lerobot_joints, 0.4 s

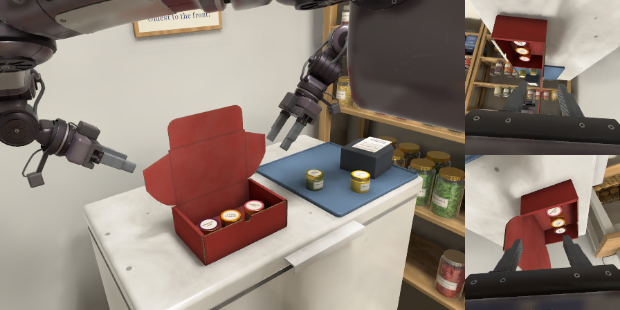R joints 85 50 -112 105 -31 8 67, 479 -69 1044, 12 61 -78, -97 23 3, 66. L joints 77 53 -98 56 -65 57 7, 540 300 1073, 0 -80 -60, 100 0 -1, 50. Torso joints 915. Base. Camera -151 460 1363, 78 -48 -40, -55 -84 -6
{"right_j1.pos": 85.0, "right_j2.pos": 50.1, "right_j3.pos": -112.1, "right_j4.pos": 104.6, "right_j5.pos": -31.0, "right_j6.pos": 7.8, "right_j7.pos": 66.7, "right_grip.pos": 60, "left_j1.pos": 76.9, "left_j2.pos": 53.5, "left_j3.pos": -97.9, "left_j4.pos": 56.1, "left_j5.pos": -64.8, "left_j6.pos": 56.8, "left_j7.pos": 7.1, "left_grip.pos": 45, "t1.pos": 915.3, "forward.pos": 0.0, "left.pos": 0.0, "turn_left.pos": 0.0}

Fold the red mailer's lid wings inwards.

{"right_j1.pos": 83.9, "right_j2.pos": 50.1, "right_j3.pos": -111.0, "right_j4.pos": 88.9, "right_j5.pos": -27.3, "right_j6.pos": 33.3, "right_j7.pos": 51.1, "right_grip.pos": 60, "left_j1.pos": 74.3, "left_j2.pos": 54.9, "left_j3.pos": -94.1, "left_j4.pos": 59.9, "left_j5.pos": -62.9, "left_j6.pos": 53.0, "left_j7.pos": 10.0, "left_grip.pos": 45, "t1.pos": 915.3, "forward.pos": 0.0, "left.pos": -0.1, "turn_left.pos": 0.0}
